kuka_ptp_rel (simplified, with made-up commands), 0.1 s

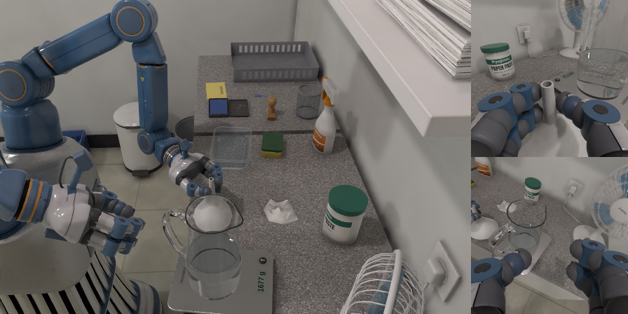R joints 31 -19 -7 140 71 29 -42, 371 -331 315, 83 17 -54, 34 -91 23, 40, tips 0 -31 115, 15 31 117, -15 31 117. L joints -7 58 -6 126 139 74 -102, 496 -39 108, 68 -72 -14, -73 -69 1, 12, tips 0 18 116, 15 -17 117, -15 -18 118. Torso joints 176. Camera 523 -755 782, 4 77 -63, 100 -5 0

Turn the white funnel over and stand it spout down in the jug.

R: PTP_REL {A1 -0.17, A2 1.90, A3 0.55, A4 -2.05, A5 -1.41, A6 2.32, A7 3.49}
R: GRIP(40.4)
L: PTP_REL {A1 0.54, A2 -0.99, A3 0.71, A4 0.17, A5 -0.66, A6 -0.02, A7 2.06}
L: GRIP(0.0)
